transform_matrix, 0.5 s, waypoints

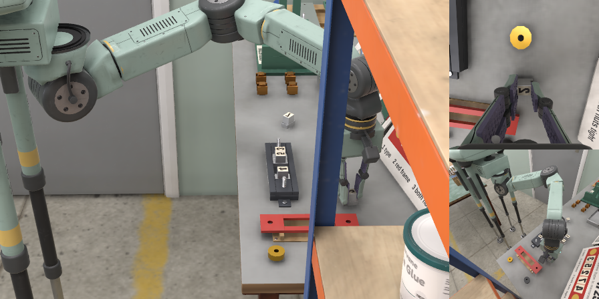R 770 -184 813, 0 0 -100, 100 8 0, 20. Camera 421 -1228 1601, 8 84 -54, 99 -10 -1
matrix: -0.084 0.996 0.002 0.770 0.996 0.084 0.001 -0.184 0.001 0.002 -1.000 0.813; gripper: 0.020

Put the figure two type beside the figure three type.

matrix: -0.057 0.998 0.003 0.753 0.998 0.057 0.001 -0.169 0.001 0.003 -1.000 0.862; gripper: 0.010
